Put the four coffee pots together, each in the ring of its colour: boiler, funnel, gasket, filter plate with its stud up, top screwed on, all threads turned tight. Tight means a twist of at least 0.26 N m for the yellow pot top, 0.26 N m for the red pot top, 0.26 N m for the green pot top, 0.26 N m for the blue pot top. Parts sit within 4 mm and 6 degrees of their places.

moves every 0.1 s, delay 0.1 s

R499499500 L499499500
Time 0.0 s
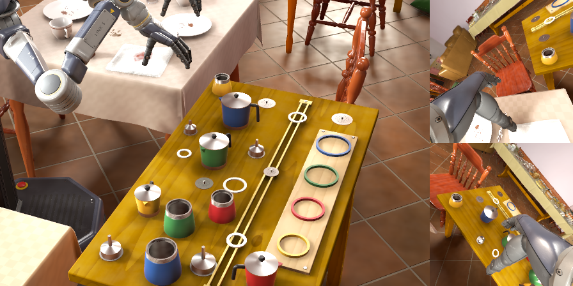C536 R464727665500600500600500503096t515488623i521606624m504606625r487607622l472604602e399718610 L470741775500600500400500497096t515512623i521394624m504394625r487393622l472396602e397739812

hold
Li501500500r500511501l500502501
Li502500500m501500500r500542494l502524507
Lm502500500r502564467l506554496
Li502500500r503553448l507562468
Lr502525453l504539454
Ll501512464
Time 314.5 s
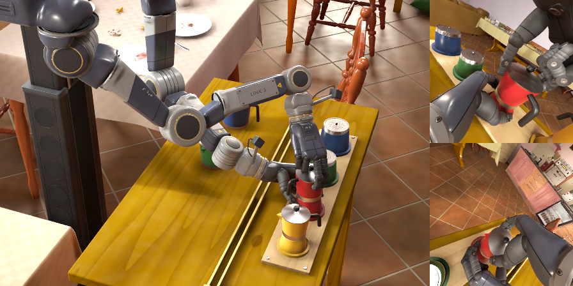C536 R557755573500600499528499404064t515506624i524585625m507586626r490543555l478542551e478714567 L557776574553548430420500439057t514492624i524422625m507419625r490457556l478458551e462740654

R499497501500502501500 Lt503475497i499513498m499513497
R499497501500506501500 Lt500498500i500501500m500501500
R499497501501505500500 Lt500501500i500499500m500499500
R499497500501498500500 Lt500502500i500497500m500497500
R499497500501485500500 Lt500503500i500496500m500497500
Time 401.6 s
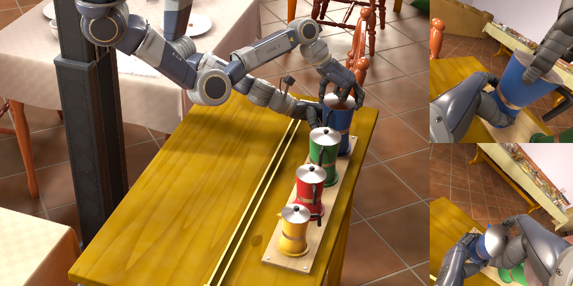C536 R583746642500600501594500466081t515502624i524598625m506598625r490543556l478541551e493712605 L583774644553548430420500439072t514501625i523414626m506413625r490460560l479460554e469741706

R499496501500541501500e516467536 Lt501480501i500510500m500510499
R498496501499526500500e510475526 Lt500499500i501500500m501500500r500500501l500500501
R497496500499512500500 Lt500501500i500498500m500498500
Lt500502500i500497500m500497500
R498496499500501501500 Lt500503500i500496500m500497500
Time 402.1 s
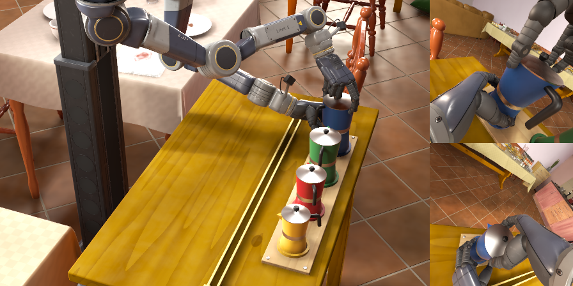C536 R583746643500600500565500424081t515502624i524598625m506598626r490543556l478541551e499701620 L583774645553548430420500439077t514503625i524412625m507411625r491460560l479460554e469741706

R498496500 Lt501505500i500491500m500491500r500500502l501500501
Li500491500m500491500r500500503l500500502
Lt501501500r500499503l500500503
R498497499500487499500 Lt500498500r499499503l500500503
R498497499501470499500 Lr500500502
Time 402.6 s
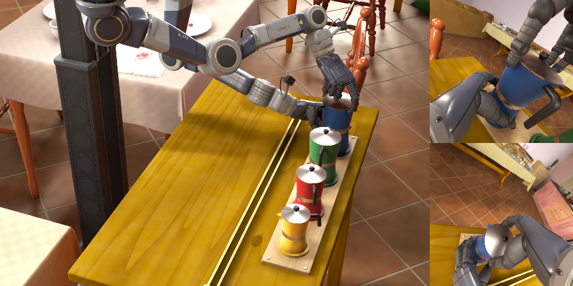C536 R583745643499600500566500425081t515502624i524598625m506598626r490543556l478541551e499700621 L583774644553548430420500439091t515507624i524401626m507401625r491460563l479460557e469741706

R497497497501459500500 Lr500500502l500500502
R497496497500451500500
R498497499500447500500
R498496499501447499500e493507469
R499496499501450499500e499498474 Lt500497500i500502500m500502500
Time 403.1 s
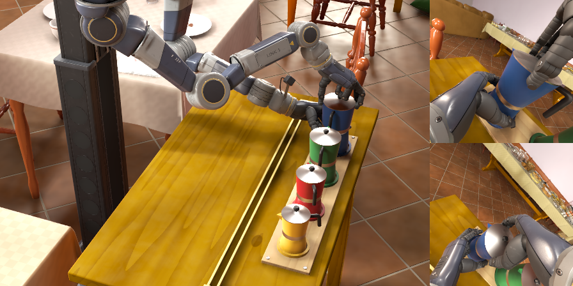C536 R583746642499600500600501500081t515502624i524598625m506598626r490543556l478541551e492713603 L583774644553548430420500439090t515506624i524401626m507401625r490460566l478460559e469741706

R499496499501452500500 Lt500495500i500505500m500505500
R499496499501452500500 Lt500495500
R500495499501456500500 Lt500495500i500504500m500505500
R500495500501462500500 Lt500501500i500504500m500505500
R499495500501467500500 Lt500501500i500504500m500505500
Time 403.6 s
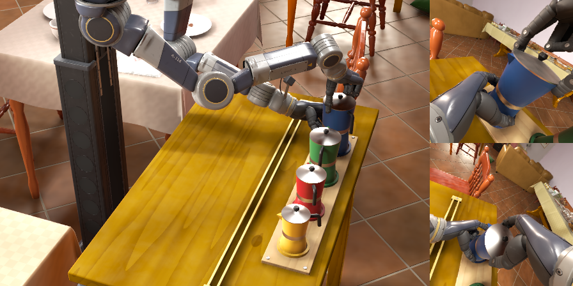C536 R583746641500600500565500576081t515502624i524598625m506598626r490543556l478541551e495708595 L583774644553548430420500439080t515501624i524407626m507407625r490460566l478460559e469741706

R499496500500470500500t504547491 Li500504500m500505500
R498495501500483500500 Li500504500m500505500
R497495501501499500500 Li500504500m500505500
R497496500500510499500 Li500504500m499500500
R498496499500516499500 Li500504500m500499500
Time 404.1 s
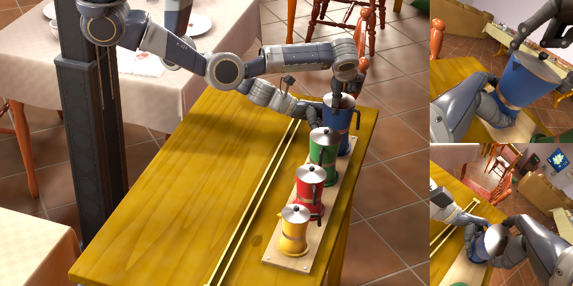C536 R584746641499600500540500591081t516502624i524598625m506598626r490543556l478541551e502697600 L583774645553548430420500439076t515504624i524413626m507412625r490460566l478460559e469741706

R498497500500526500500 L498499499t500495501i500501500m500502500
R498497500500538500500 Lt500480501i499508500m500510499r500500498l501500499
R497497501500545500500 Lt501465499i499516499m499517497r500500497l501500497
R497496502501547500500 Lt502460497i498520498m499520496
R497496502500547500500 Lr500500497
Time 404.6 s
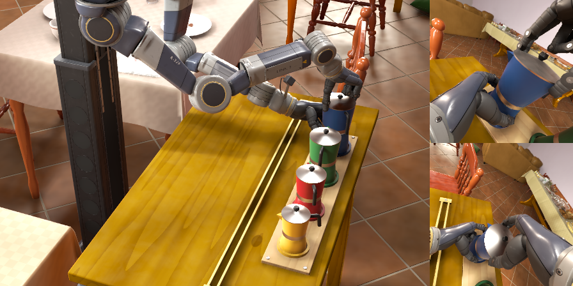C536 R583746641499600500586501550081t516502624i524598625m506598626r490543556l478541551e493710595 L583774644553548430420500440072t515500625i524414626m506412625r491460563l479460557e469741706

R498497503500548500500 Lt503461496i498520498m500521496r500500497l500500498
R499497503500549500500 Ll500500498
R499496502500549500500 Lr499500497l500500498
R499496502499549500500 Lm499520496l500499498
R499496502499549500500 Lt502463497i499519498m499519496l500500498
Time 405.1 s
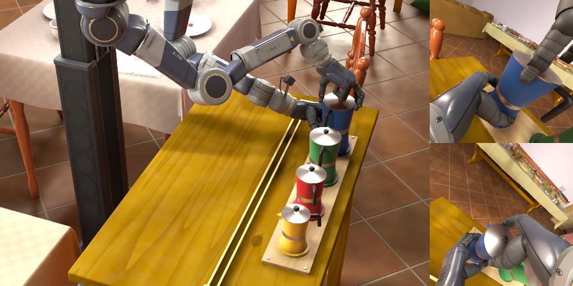C536 R583746642500600501593501464081t516502624i524598625m506598626r490543556l478541551e493712605 L583774644553548430420500439072t515500625i524414625m507413625r490460560l479460554e469741706

R499496501499539500500 Lt501482501i499509500m500510499l501500500
R498496501499524500500 Lt500501500i500499500m501500500r501500501l500501501
R498496500500511500500 Lt500502500i500498500m500498500
R498496499500504500500 Lt500502500i500497500m500497500l500500501
Lt500503500i500496500m500496500
